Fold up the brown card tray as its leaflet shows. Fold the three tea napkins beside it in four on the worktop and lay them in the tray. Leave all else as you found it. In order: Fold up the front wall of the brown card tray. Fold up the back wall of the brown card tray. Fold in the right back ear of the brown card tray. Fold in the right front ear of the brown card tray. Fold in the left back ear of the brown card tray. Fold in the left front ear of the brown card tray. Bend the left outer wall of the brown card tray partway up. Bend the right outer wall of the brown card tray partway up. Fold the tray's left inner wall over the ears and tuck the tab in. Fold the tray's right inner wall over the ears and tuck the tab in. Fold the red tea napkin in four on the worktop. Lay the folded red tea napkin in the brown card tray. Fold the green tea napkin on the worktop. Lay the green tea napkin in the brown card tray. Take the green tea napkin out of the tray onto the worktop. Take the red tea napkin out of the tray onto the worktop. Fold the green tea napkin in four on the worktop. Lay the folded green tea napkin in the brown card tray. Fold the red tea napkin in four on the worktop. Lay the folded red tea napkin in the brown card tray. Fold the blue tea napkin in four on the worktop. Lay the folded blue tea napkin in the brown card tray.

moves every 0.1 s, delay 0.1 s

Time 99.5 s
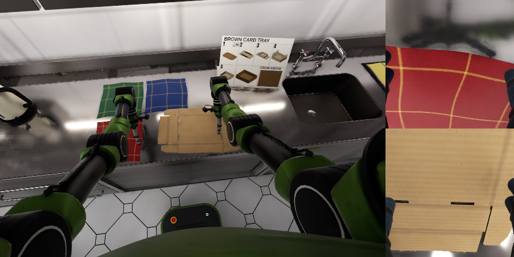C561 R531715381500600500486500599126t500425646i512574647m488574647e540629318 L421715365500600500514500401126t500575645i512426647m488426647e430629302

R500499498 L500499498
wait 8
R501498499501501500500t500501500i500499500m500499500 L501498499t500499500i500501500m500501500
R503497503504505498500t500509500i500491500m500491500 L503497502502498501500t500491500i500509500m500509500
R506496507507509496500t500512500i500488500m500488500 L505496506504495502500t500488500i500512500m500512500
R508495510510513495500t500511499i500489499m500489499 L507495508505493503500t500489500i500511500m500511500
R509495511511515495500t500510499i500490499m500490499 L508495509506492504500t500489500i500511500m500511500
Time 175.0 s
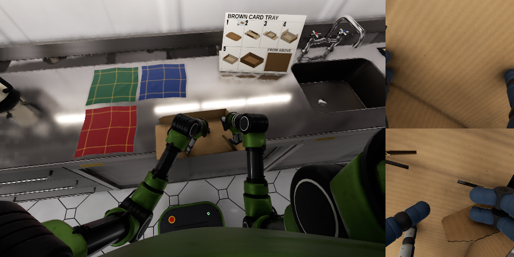C561 R546683340498600503548504412041t500471630i512528631m488528631e557654241 L510688335499600499572501569126t500575646i512426646m488426647e457653250

R493501495
hold
R501499502
R507498507
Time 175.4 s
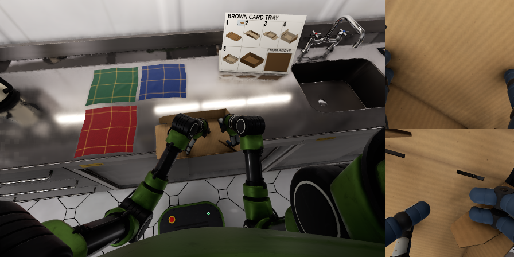C561 R543684338498600503548504412040t500471630i512528631m488527631e558654239 L510689335499600499572501569126t500575645i512426646m488426647e457653250

R515498511
R521498512
R527498510 Lt500494503
R530499507m500501500 Lm500502500
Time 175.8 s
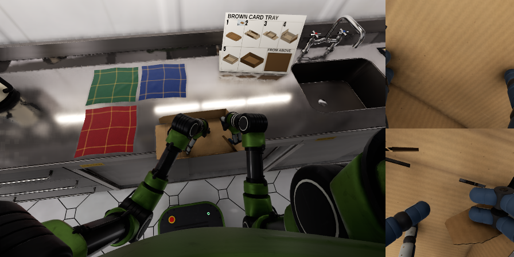C561 R547683341498600503548504412040t500471630i512528631m488527631e557654242 L510689335499600499572501569126t500575645i512426646m488426647e457653250

R531500501
R529501497
R521501496
R512501497
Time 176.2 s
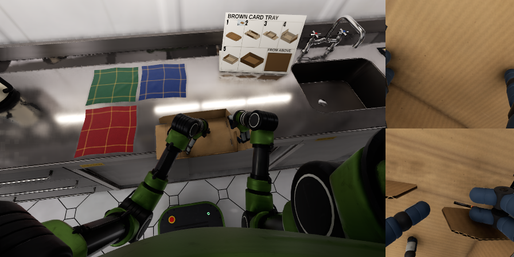C561 R556683342498600503548504412041t500471630i512528631m488528631e556655244 L510688335499600499572501569126t500575646i512426646m488426646e457653250

Lm500501501
hold
hold
Lm500501501
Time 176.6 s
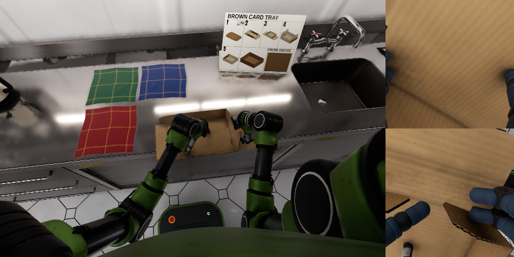C561 R559684342498600503548504412041t500471630i512528631m488528631e556655243 L510688335499600499572501569126t500575646i512426646m488426646e457653250

hold
Lt500494502
Lt500500499i500500501m500500499
Lt500500499i500500501
Lt500500501i500501500
Lt500499501i500500499m500499500
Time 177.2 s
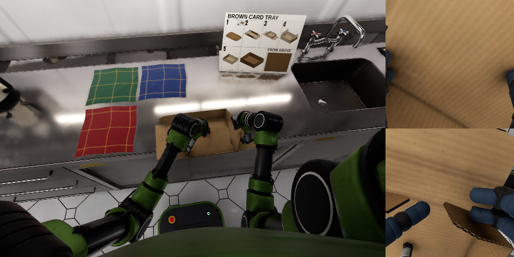C561 R559684342498600503548504412041t500471630i512528631m488528631e556655243 L510689335499600499572502569126t500576644i512426647m488427646e457653250

hold
Li500499500
hold
Lt500497501
Lt500497502m500501501
R501496500t500492506i500508506m500509506 L499503498t500489502i500508500m500509501
R503491500499499499500t500483516i500513515m500513515 L499494498t500485501i500512500m500513500
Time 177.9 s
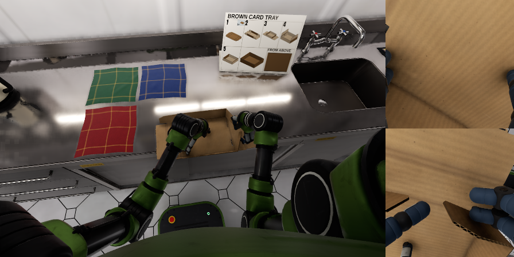C561 R559684342498600503548504412041t500471630i512528631m488528631e556654243 L510689335499600499572502569126t500577644i512426647m488425646e457653250

R504486500t500477514i500519513m500519513 L499487498i500511500
R504482500499498499500t500478508i500526508m500526508 L499482499499500501500t500485501i500511500m500511500
R503481499499497499500t500475502i500523503m500523503 L499479499t500487501i500511500m500511500
R502480498499496499500t500479501i500523501m500523501 L499478499t500488500i500511500m500512500
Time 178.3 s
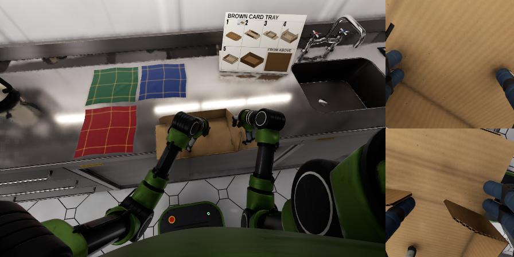C561 R555681345499600502548503412086t500447645i512550646m488550646e550656248 L504687338498600497573504568106t500562645i512439647m488440647e451654255

R502481498498495499500 L498479499t500488500i500511500m500511500
R501481499498494499500t500494500i500508500m500508500 L498479500t500489497i500511497m500512496
R501482500499493499500 L498481501t500488492i500511493m500512491
R500483500499493499500 L498481501t500487486i500512487m500513485
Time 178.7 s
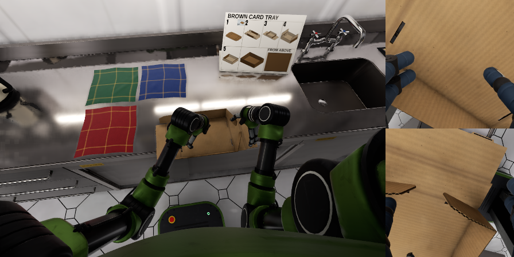C561 R556676345500600501552501415126t500426646i512573647m488573647e551656252 L504681338498600497573503568076t500547645i512454646m488454646e452654257

R499485500500492500500 L497483501t500488487i500512487m500510488
R497487500500490500500 L495483502500499500500t500491498i500507498m500505499
R493488500500487500500 L491484505t500499497i500501497m500501498
R488488501500484500500 L486484509500498500500t500498499i500501499m500502499
